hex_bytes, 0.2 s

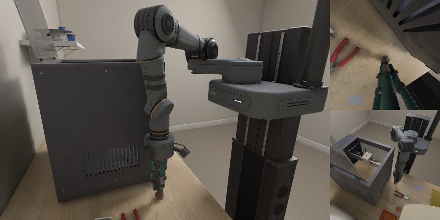R -20 458 566, -1 100 0, -35 0 94, 17. Camera 505, 0 29 96, 100 0 0

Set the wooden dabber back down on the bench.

8018058007F37FD800A52
